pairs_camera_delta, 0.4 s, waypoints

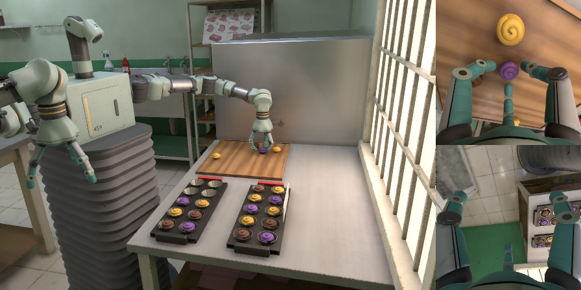R -380 72 838, 5 93 35, 81 -24 53, 142, tips 0 -82 147, 71 41 147, -71 41 147. L 214 14 1590, 5 93 35, 57 26 -78, 50, tips 0 33 146, 29 -16 147, -29 -16 146. Base. Camera 623, -5 -93 -35

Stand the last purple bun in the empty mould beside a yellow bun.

R: position x=+0 y=+0 z=+0 rotation rx=+0.1 ry=-0.8 rz=-0.3 | L: position x=+0 y=+0 z=+0 rotation rx=+0.0 ry=-0.3 rz=-0.4 grip=-13 thumb thumb_x=+0 thumb_y=-3 thumb_z=+0 index index_x=-5 index_y=+2 index_z=-1 middle middle_x=+5 middle_y=+2 middle_z=-1 | base forward=-1 left=+0 turn_left=+0.0
